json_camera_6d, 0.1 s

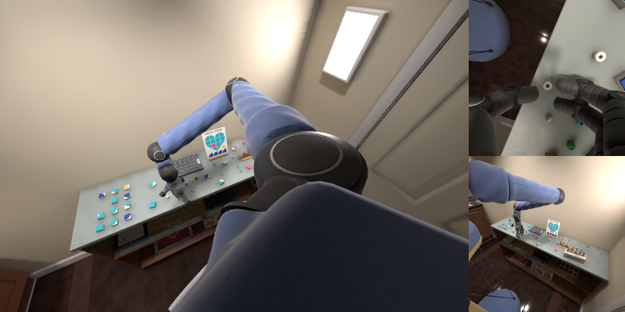R -302 239 919, 0 66 75, -72 -52 46, 21, tips 0 -22 159, 15 21 160, -15 21 160. Base. Head -58 48. Camera 879, 0 -67 -75
{"arm": {"position": [-0.302, 0.239, 0.919], "rotation": [-0.696, 0.538, -0.475, -0.718, -0.521, 0.462], "gripper": 0.021, "thumb": [0.000, -0.022, 0.159], "index": [0.015, 0.021, 0.160], "middle": [-0.015, 0.021, 0.160]}, "base": [0.000, 0.000, 0.000], "head": [-1.021, 0.837]}

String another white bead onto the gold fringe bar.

{"arm": {"position": [-0.300, 0.245, 0.926], "rotation": [-0.671, 0.555, -0.492, -0.742, -0.501, 0.446], "gripper": 0.021, "thumb": [0.000, -0.022, 0.159], "index": [0.015, 0.021, 0.160], "middle": [-0.015, 0.020, 0.160]}, "base": [0.000, 0.000, 0.000], "head": [-1.020, 0.837]}
